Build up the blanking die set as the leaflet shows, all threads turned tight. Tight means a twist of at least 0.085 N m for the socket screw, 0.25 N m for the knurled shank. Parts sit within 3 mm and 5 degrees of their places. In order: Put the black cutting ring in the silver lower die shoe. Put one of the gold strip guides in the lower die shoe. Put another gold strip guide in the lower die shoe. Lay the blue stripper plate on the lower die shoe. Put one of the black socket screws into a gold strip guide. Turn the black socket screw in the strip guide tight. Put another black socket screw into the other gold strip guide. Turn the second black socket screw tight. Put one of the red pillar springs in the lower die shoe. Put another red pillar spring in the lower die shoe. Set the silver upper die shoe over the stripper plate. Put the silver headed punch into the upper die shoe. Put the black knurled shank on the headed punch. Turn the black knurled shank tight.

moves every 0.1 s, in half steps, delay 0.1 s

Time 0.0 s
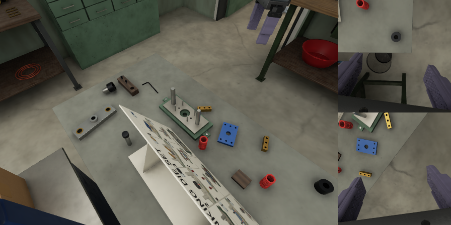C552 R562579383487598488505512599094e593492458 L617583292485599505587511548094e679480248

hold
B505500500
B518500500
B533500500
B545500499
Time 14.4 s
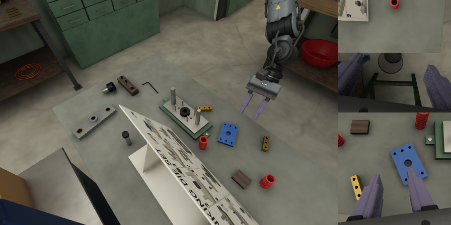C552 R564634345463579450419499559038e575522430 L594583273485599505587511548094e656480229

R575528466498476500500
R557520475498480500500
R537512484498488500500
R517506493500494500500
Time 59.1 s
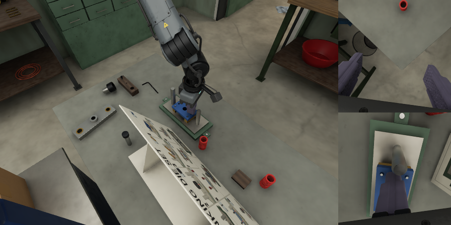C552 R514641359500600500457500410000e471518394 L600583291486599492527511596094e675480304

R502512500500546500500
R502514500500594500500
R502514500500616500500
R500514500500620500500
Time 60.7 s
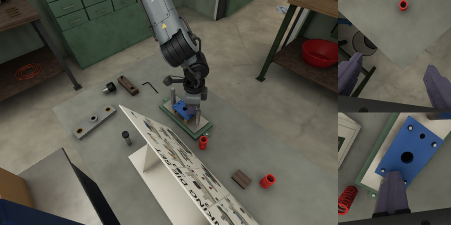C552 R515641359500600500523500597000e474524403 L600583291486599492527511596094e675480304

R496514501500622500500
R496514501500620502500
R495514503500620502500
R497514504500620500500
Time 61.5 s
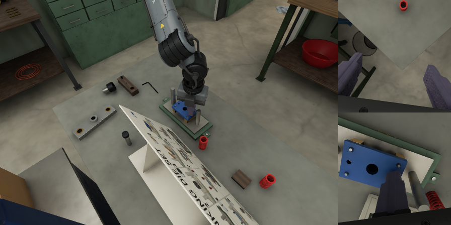C552 R514641358501600500590500457000e480531413 L600582291486599492527511596094e675480304

R499514504500620500500
R499514504500612500500e537534533
R500514502500572500500
R500514502500528500500
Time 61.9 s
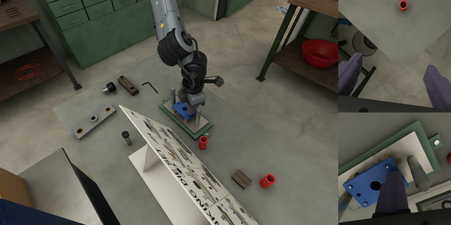C552 R514641358500600500526500403000e487537421 L600583291486599492527511596094e675480304

hold
hold
R502504502
R502496502500494500500e510506510
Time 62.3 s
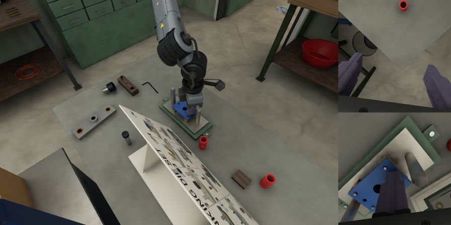C552 R514641359500600500515500401000e488538422 L600583291486599492527511596094e675480304

R502496502500452500500e500496502
R500498500500410500500
R496498497500390500500
R498498500500386500500
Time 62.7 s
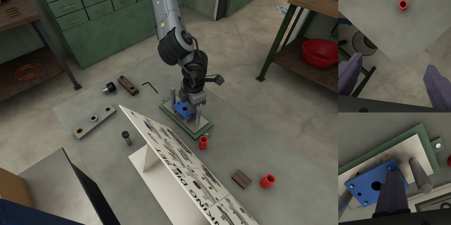C552 R514641359500600500548500412000e486536421 L600582291486599492527511596094e675480304

R500500500500384500500
R500500500500384500500
R500500500500384500500
R500500502500386500500
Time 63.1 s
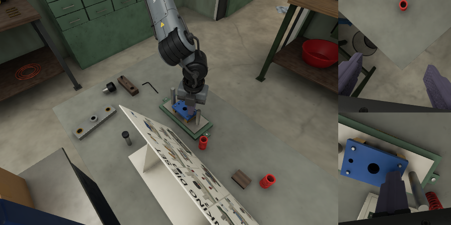C552 R514641359500600500598500481000e480530413 L600582291486599492527511596094e675480304

R500500500500386500500
R500500500500386500500
R500500500500384500500
R500500500500384500500
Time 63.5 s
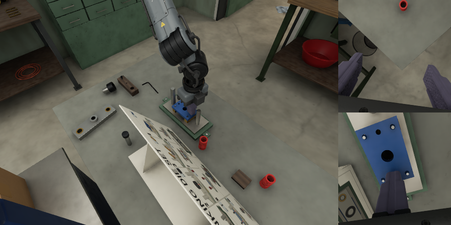C552 R514641359500600500578500563000e476526408 L600582291486599492527511596094e675480304

R500500500500386500500
R500500500500386500500
R500500500500384500500
R500500500500384500500
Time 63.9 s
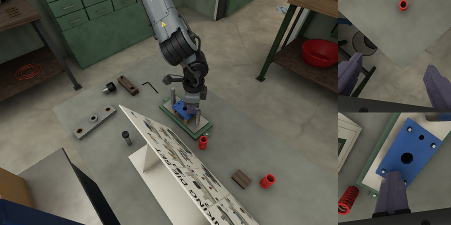C552 R514641359500600500502500600000e474523404 L600582291486599492527511596094e675480304

R502500500500384500500
R500500500500386500500
R500500500500386500500
R500502500500384500500
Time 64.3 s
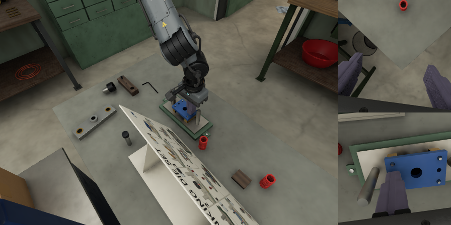C552 R514641359500600500424500565000e473521400 L600582291486599492527511596094e675480304

R500502500500386500500
R500500500500386500500
R500500500500384500500
R500500500500384500500
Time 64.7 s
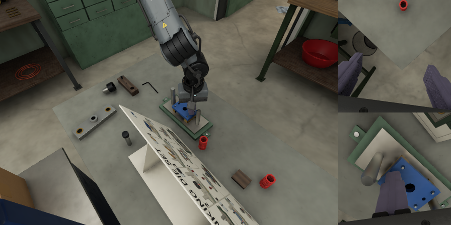C552 R514641359500600500401500484000e472520398 L600582291486599492527511596094e675480304

R500500500500384500500
R500500500500392500500
R500508500500434500500
R500516500500486500500
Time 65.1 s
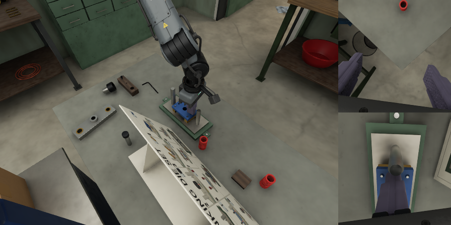C552 R514641359500600500448500415000e472518395 L600582291486599492527511596094e675480304

R500512500500546500500
R500514500500594500500
R500514500500616500500
R500514500500620500500
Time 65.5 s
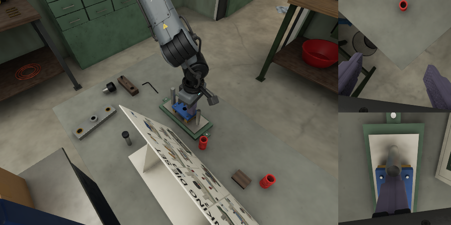C552 R514641359500600500428500431000e472519396 L600583291486599492527511596094e675480304

R500514500500620500500
R500514500500620502500
R498514498500622502500
R498514498500622500500
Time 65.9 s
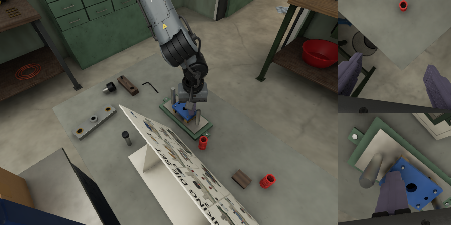C552 R514641359500600500401500512000e473521399 L600583291486599492527511596094e675480304

R498514498500620500500
R498514500500620502500
R496514499500620502500
R496514499500620502500
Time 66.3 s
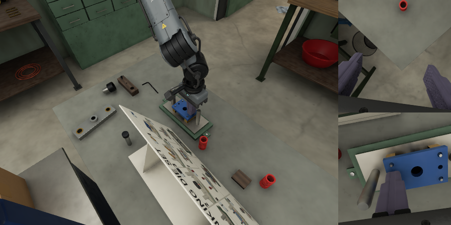C552 R514641359501600500447500585000e474523402 L600583291486599492527511596094e675480304

R496514499500622502500
R496514499500620500500
R496514501500620500500
R496514501502620502500
